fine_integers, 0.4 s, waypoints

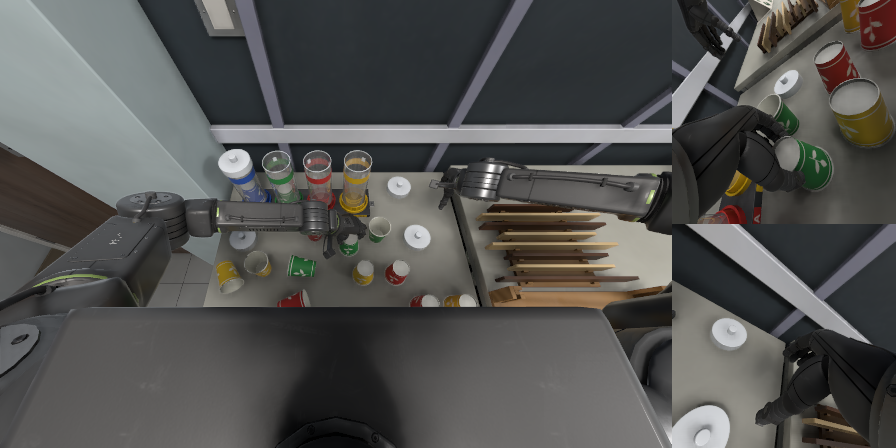R 479 -303 124, 0 0 -100, 95 -30 0, 74, tips 13 -4 105, 17 83 105, 3 83 105, -11 84 102, -23 83 88. L 382 -45 24, 0 0 -100, -37 93 0, 45, tips 13 -11 104, 18 -68 105, 3 -69 105, -10 -63 102, -23 -65 92. Base. Head 0 63. Camera 117 -1 648, 45 0 -89, 0 -100 0
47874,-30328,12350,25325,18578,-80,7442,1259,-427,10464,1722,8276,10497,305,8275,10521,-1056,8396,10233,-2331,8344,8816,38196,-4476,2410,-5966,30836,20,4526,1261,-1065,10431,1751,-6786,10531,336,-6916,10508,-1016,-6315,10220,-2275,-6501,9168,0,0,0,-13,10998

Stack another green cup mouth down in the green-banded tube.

47881,-30321,12352,25325,18577,-82,7468,1269,-470,10451,1718,8280,10495,309,8292,10521,-1059,8383,10235,-2339,8322,8856,38197,-4303,4535,-5698,30896,39,2940,1272,-1388,10422,1751,-6486,10531,337,-6694,10508,-1018,-6272,10217,-2272,-6468,9171,4,2,1,-10,10975
